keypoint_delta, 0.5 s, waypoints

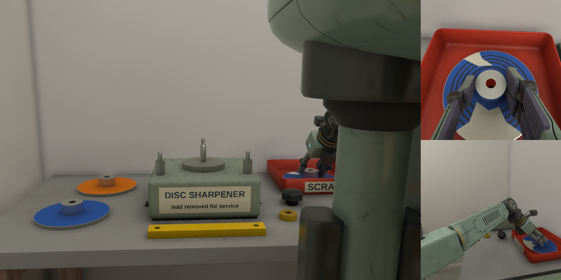R 284 261 1007, -7 70 71, 99 0 10, 44. Camera 304, 0 18 98, 100 0 0

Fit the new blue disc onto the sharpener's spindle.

R500499500484501496517500500
